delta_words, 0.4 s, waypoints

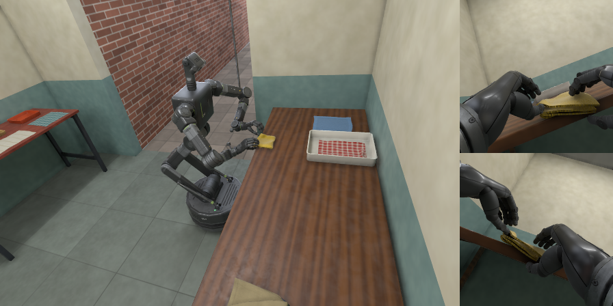R 50 982 1440, 94 31 15, 33 -94 -10, 47, tips 15 16 124, 21 78 125, 4 78 125, -12 79 121, -28 81 109. L 88 937 1525, 65 43 -62, -45 88 15, 21, tips 15 -29 124, 21 -65 125, 4 -64 125, -13 -65 122, -27 -67 109. Base. Camera 986, -8 58 81, 99 13 0

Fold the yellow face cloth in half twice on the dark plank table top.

R right 0 close 1t500499500i500500500m500500500r500501500l500500500 L right 5 down 1 near 2 tipaway 5 ccw 2 tipleft 11 open 4t500502500i500498500m500497500r500498500l500497500 B500500500
